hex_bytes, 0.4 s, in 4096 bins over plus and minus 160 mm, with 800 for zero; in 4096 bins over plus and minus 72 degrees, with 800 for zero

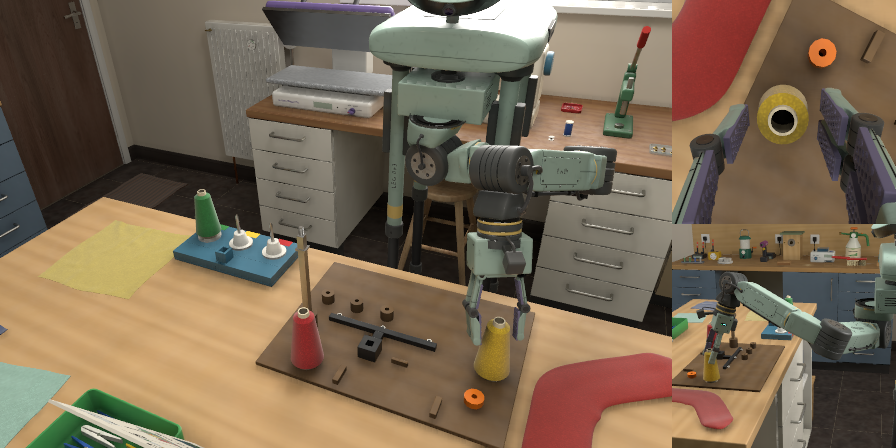R 227 578 609, 0 94 -34, -100 0 0, 55. Base. Camera 1576, -2 53 85, 100 3 0

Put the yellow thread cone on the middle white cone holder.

800800800800800800F75800800800
